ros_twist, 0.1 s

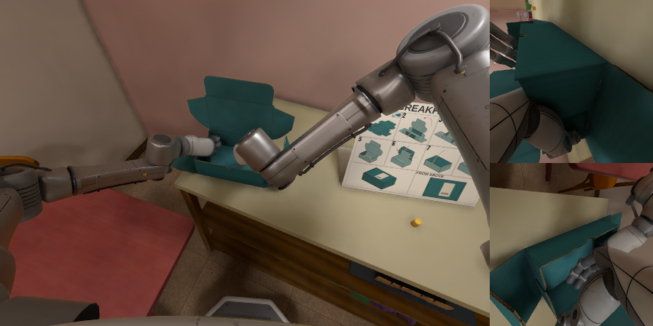R 598 -12 116, 69 -48 -54, 14 82 -55, 46, tips 13 19 134, 25 82 135, 6 82 135, -12 82 131. L 705 184 28, 83 0 -56, 5 100 8, 0, tips 18 -45 132, 22 -58 135, 5 -58 133, -12 -57 129. Base. Head 4 52. Camera 126 5 664, 61 4 -79, 7 -100 0

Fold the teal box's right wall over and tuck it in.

right_twist: {linear: {x: -0.021, y: -0.118, z: 0.008}, angular: {x: 0.67, y: -0.13, z: 0.00}}
right_gripper: {position: 0.046}
right_thumb: {thumb_x: 0.000, thumb_y: 0.000, thumb_z: 0.000}
right_index: {index_x: 0.000, index_y: 0.000, index_z: 0.000}
right_middle: {middle_x: 0.000, middle_y: 0.000, middle_z: 0.000}
right_ring: {ring_x: 0.000, ring_y: 0.000, ring_z: 0.000}
left_twist: {linear: {x: 0.000, y: 0.004, z: -0.001}, angular: {x: 0.00, y: 0.00, z: 0.00}}
left_gripper: {position: 0.000}
left_thumb: {thumb_x: 0.000, thumb_y: 0.000, thumb_z: 0.000}
left_index: {index_x: 0.000, index_y: 0.000, index_z: 0.000}
left_middle: {middle_x: 0.000, middle_y: 0.000, middle_z: 0.000}
left_ring: {ring_x: 0.000, ring_y: 0.000, ring_z: 0.000}
cmd_vel: {linear: {x: 0.000, y: 0.000}, angular: {z: 0.00}}
head: {pan: 0.00, tilt: 0.00}
